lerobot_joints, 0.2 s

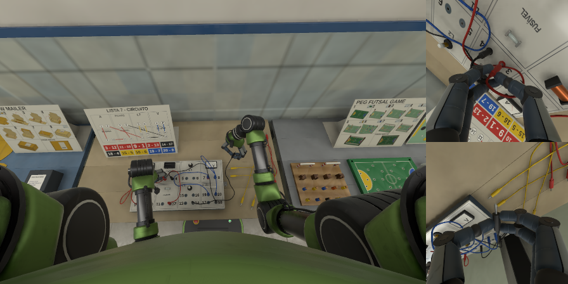R joints -9 3 104 33 -99 139, 426 -105 128, -33 -3 -94, -43 -89 18, 7, tips 0 -12 128, 12 12 130, -12 11 130. L joints 12 -25 122 -18 -99 -65, 330 264 78, 32 -25 -91, -54 74 -39, 0, tips 0 4 141, 12 -14 148, -12 0 142. Torso joints 716. Base. Head 0 62. Camera 95 0 904, 47 0 -88, 0 -100 0
{"right_j1.pos": -8.7, "right_j2.pos": 2.7, "right_j3.pos": 104.4, "right_j4.pos": 33.0, "right_j5.pos": -98.6, "right_j6.pos": 139.3, "right_grip.pos": 5, "right_thumb_x.pos": 0.0, "right_thumb_y.pos": -12.2, "right_thumb_z.pos": 127.8, "right_index_x.pos": 11.5, "right_index_y.pos": 12.0, "right_index_z.pos": 130.0, "right_middle_x.pos": -11.5, "right_middle_y.pos": 11.4, "right_middle_z.pos": 130.2, "left_j1.pos": 12.0, "left_j2.pos": -25.0, "left_j3.pos": 122.4, "left_j4.pos": -17.9, "left_j5.pos": -99.2, "left_j6.pos": -64.9, "left_grip.pos": 0, "left_thumb_x.pos": 0.0, "left_thumb_y.pos": 3.6, "left_thumb_z.pos": 141.4, "left_index_x.pos": 11.5, "left_index_y.pos": -14.3, "left_index_z.pos": 148.2, "left_middle_x.pos": -11.5, "left_middle_y.pos": -0.1, "left_middle_z.pos": 141.9, "t1.pos": 716.3, "forward.pos": 0.0, "left.pos": 0.0, "turn_left.pos": 0.0, "pan.pos": 0.0, "tilt.pos": 62.0}

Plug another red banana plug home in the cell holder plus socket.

{"right_j1.pos": -5.9, "right_j2.pos": 0.9, "right_j3.pos": 111.2, "right_j4.pos": 30.4, "right_j5.pos": -105.5, "right_j6.pos": 154.9, "right_grip.pos": 0, "right_thumb_x.pos": 0.0, "right_thumb_y.pos": -7.8, "right_thumb_z.pos": 125.8, "right_index_x.pos": 11.5, "right_index_y.pos": 8.3, "right_index_z.pos": 128.4, "right_middle_x.pos": -11.5, "right_middle_y.pos": 7.1, "right_middle_z.pos": 128.2, "left_j1.pos": 11.9, "left_j2.pos": -25.0, "left_j3.pos": 122.3, "left_j4.pos": -17.9, "left_j5.pos": -99.2, "left_j6.pos": -64.8, "left_grip.pos": 0, "left_thumb_x.pos": 0.0, "left_thumb_y.pos": -3.4, "left_thumb_z.pos": 138.4, "left_index_x.pos": 11.5, "left_index_y.pos": 3.7, "left_index_z.pos": 141.2, "left_middle_x.pos": -11.5, "left_middle_y.pos": 0.9, "left_middle_z.pos": 141.9, "t1.pos": 716.3, "forward.pos": 0.0, "left.pos": 0.0, "turn_left.pos": 0.0, "pan.pos": 0.0, "tilt.pos": 62.0}
